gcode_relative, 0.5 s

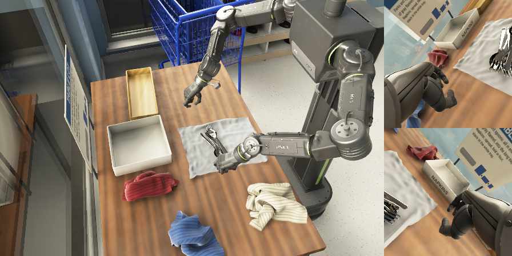R 561 -108 908, 0 0 -100, 98 21 0, 9, tips 14 24 91, 15 55 93, 5 37 63, -9 34 55, -18 33 50. L 525 265 902, 0 0 -100, -94 34 0, 9, tips 15 -24 90, 15 -55 91, 5 -37 62, -8 -34 56, -18 -33 50. Base. Camera 789 919 1906, -14 -66 -74, -97 24 -3

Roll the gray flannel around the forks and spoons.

T1 G91 G1 X0.0 Y0.0 Z0.0 A0.0 B0.0 C0.0 S80.2
T1 M100 (thumb) -1.1 -31.8 8.6
T1 M100 (index) 3.9 31.7 6.9
T1 M100 (middle) -2.0 48.8 40.0
T1 M100 (ring) -1.9 51.5 47.1
T1 M100 (little) -5.8 53.4 37.4
T2 G91 G1 X0.0 Y0.0 Z0.0 A0.0 B0.0 C0.0 S8.7
